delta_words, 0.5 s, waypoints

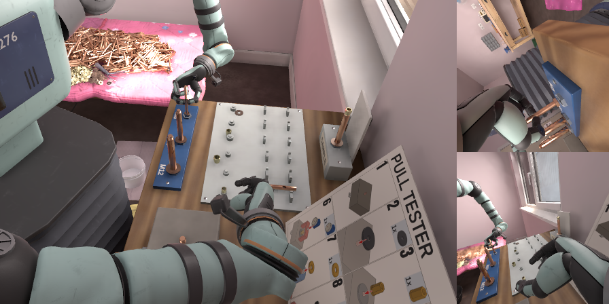R 25 492 377, -59 57 57, 70 0 71, 21, tips 13 16 104, 13 62 106, 5 37 62. L -88 612 754, 9 29 -95, 99 6 11, 0, tips 15 -30 90, 16 -45 92, 5 -38 52. Base. Camera 668, 3 72 69, 100 -4 0

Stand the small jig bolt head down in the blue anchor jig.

R right 0 tipaway 0 close 1t500501500i500500500m500500500 L right 1 down 3 open 1t501494498i501506497m500500500 B500500500
